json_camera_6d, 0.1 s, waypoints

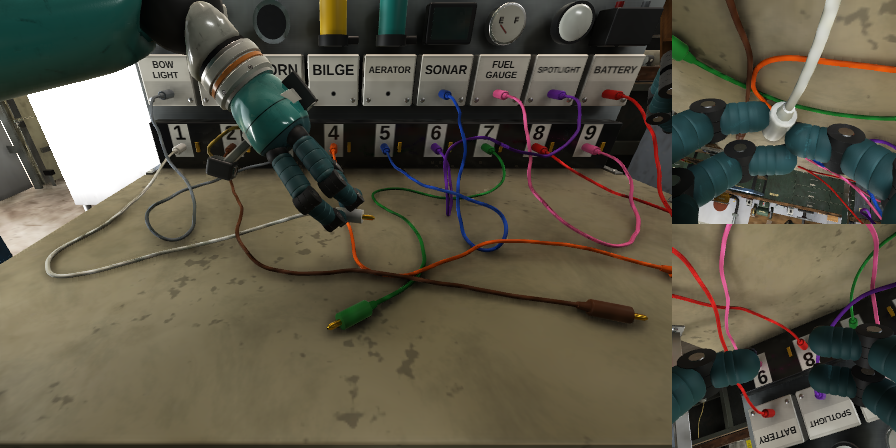R 344 -95 302, 0 32 95, -93 -35 12, 25, tips 0 -21 129, 12 21 131, -12 21 131. L 17 -12 309, 64 74 20, 8 -33 94, 0, tips 0 9 130, 12 -15 132, -12 0 128. Base. Head 0 29. Camera 191, 0 -88 -48
{"right": {"position": [0.344, -0.095, 0.302], "rotation": [-0.372, 0.879, -0.299, -0.928, -0.352, 0.120], "gripper": 0.025, "thumb": [0.000, -0.021, 0.129], "index": [0.012, 0.021, 0.131], "middle": [-0.012, 0.021, 0.131]}, "left": {"position": [0.017, -0.012, 0.309], "rotation": [-0.760, 0.589, 0.274, 0.083, -0.330, 0.940], "gripper": 0.000, "thumb": [0.000, 0.009, 0.130], "index": [0.012, -0.015, 0.132], "middle": [-0.012, 0.000, 0.128]}, "base": [0.000, 0.000, 0.000], "head": [-0.001, 0.499]}

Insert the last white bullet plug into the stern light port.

{"right": {"position": [0.344, -0.094, 0.302], "rotation": [-0.374, 0.877, -0.301, -0.927, -0.355, 0.119], "gripper": 0.025, "thumb": [0.000, -0.023, 0.130], "index": [0.012, 0.021, 0.131], "middle": [-0.012, 0.021, 0.131]}, "left": {"position": [0.017, -0.012, 0.310], "rotation": [-0.760, 0.590, 0.274, 0.084, -0.329, 0.941], "gripper": 0.000, "thumb": [0.000, 0.002, 0.125], "index": [0.012, -0.001, 0.125], "middle": [-0.012, 0.000, 0.127]}, "base": [0.000, -0.001, 0.000], "head": [-0.004, 0.496]}
